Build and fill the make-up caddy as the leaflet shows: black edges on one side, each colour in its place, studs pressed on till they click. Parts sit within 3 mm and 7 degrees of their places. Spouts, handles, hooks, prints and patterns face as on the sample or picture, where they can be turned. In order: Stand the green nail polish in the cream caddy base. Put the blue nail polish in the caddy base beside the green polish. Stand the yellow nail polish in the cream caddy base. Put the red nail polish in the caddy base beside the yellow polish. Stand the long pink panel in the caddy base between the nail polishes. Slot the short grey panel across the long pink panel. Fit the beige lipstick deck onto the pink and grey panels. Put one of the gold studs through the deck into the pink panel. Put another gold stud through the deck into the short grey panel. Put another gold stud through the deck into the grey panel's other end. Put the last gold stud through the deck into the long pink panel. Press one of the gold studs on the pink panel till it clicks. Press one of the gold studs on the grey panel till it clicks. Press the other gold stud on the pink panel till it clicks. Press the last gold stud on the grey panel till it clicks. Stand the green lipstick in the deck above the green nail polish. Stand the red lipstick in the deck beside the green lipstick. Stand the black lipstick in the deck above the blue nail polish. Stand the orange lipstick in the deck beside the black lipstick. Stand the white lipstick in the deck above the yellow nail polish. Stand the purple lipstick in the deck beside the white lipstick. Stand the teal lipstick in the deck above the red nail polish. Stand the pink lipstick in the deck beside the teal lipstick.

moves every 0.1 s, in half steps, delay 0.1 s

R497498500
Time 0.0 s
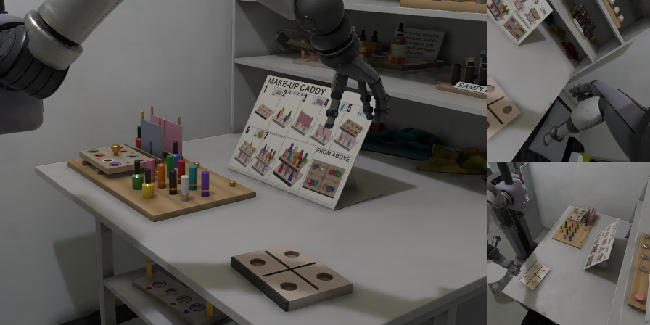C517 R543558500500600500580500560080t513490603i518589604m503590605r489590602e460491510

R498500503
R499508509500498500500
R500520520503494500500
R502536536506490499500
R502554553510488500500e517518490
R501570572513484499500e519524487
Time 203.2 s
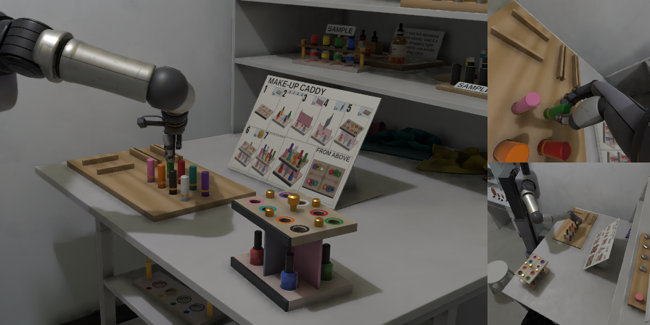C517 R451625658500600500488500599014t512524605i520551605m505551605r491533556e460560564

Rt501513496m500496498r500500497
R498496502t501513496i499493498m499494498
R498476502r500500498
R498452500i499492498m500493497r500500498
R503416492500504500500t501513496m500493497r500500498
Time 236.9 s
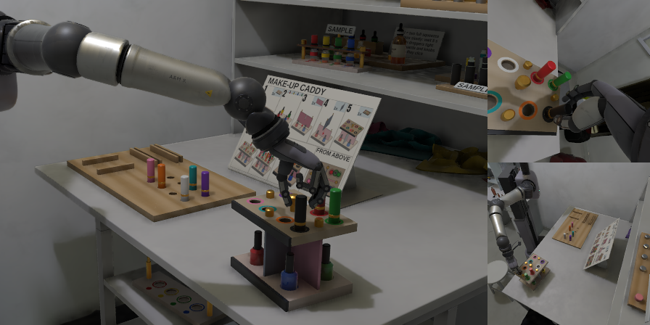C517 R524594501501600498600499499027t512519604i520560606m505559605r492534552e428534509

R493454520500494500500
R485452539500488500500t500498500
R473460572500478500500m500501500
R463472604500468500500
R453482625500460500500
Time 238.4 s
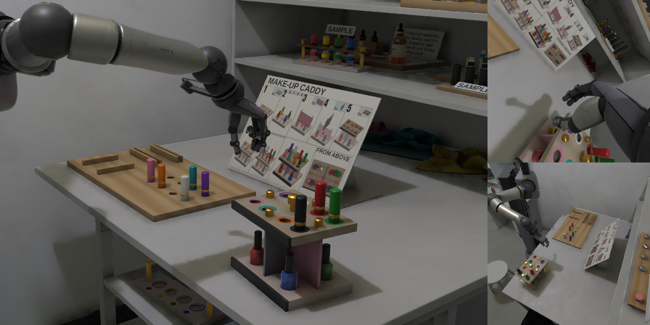C517 R499588562501600499578499562032t512517604i520561606m505562605r492534555e422526507

R425524629502458500500
R423526627502460500500
R423530625500460500500
R421532625500460502500
R420534623500460502500
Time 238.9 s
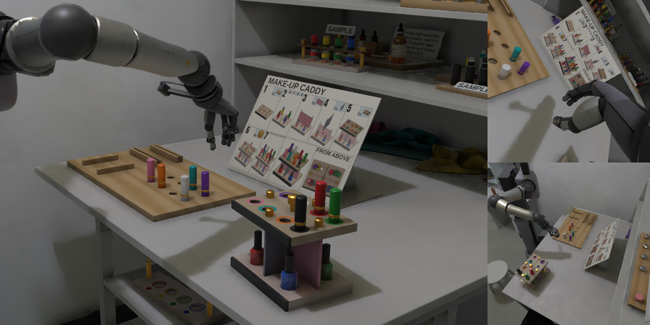C517 R485593585501600500560499580032t512517604i520561606m505562605r492534555e428527510

R418536623500462500500
R418538619500462500500
R416540619500464500500
R414542616500464500500
R412544614500464500500
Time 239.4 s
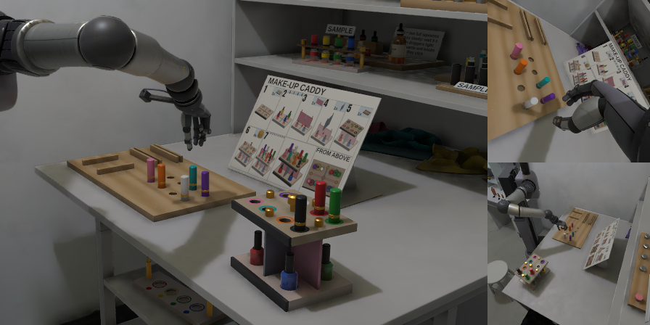C517 R468602612501600500534500594032t512517604i520561606m505562605r492534555e445535523

R412544612502464500500
R416548609502464502500
R421552601500468502500
R441552576500476500500
R461548547500484500500
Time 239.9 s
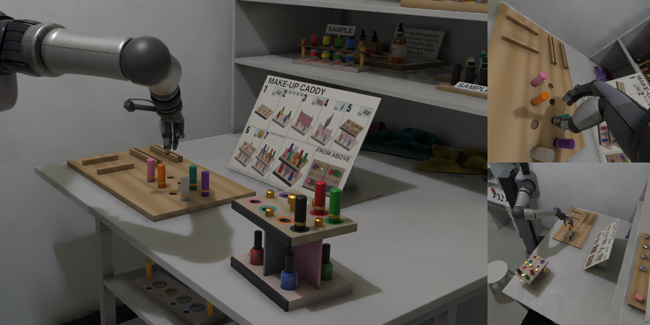C517 R451611634500600500510500599032t512517604i520561606m505562605r492534555e457545542

R478534523
R489520509
hold
hold
hold
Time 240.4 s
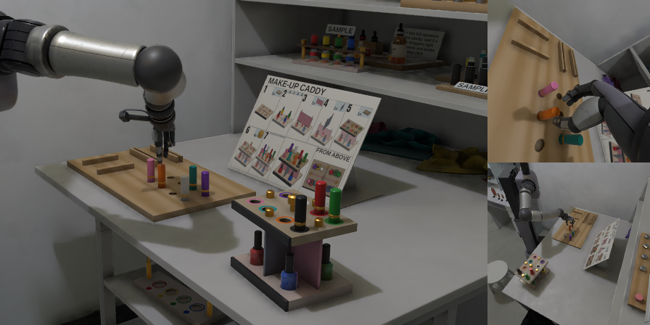C517 R448617638500600500505500600032t512517604i520561606m505562605r492534555e458547546

hold
hold
hold
R500500500
R500500498
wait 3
R496512500
R496526498t500501500i500499500
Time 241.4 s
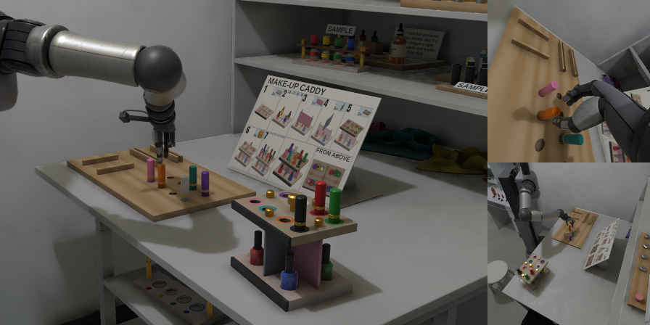C517 R448617638500600500505500600032t512517604i520561606m505562605r492534555e458547546

R496538498t501505499i500497499m500498499
R496540500t500504500i500496500m500497500
R498530500t500504500i500495500m500495500
Rt500503500
R498508500t500503500i500495500m500496500
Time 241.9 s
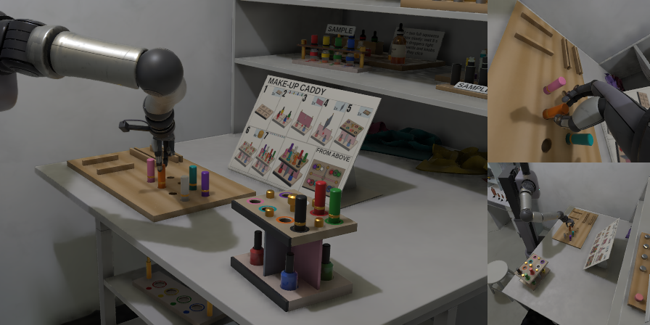C517 R447624638500600500505500600023t513521604i520557605m505558605r492534555e459549548

Rt500504500i500495500m500495500
Ri500495500
Rt500503500i500495500m500495500
Rt500499500i500499500m500495500
Rt500504499i500498499m500499499
